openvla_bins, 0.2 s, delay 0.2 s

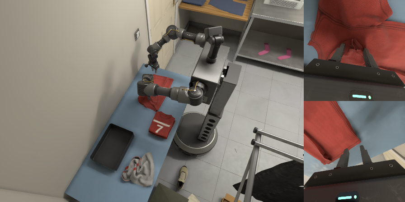R 28 -311 1935, 9 53 84, -70 -56 43, 34. L -12 -44 1841, 6 52 85, 40 -79 46, 56. Base. Camera 1573, -6 -52 -85

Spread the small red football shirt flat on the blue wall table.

127 128 129 126 126 123 79 124 125 127 128 125 123 123 128 128 128
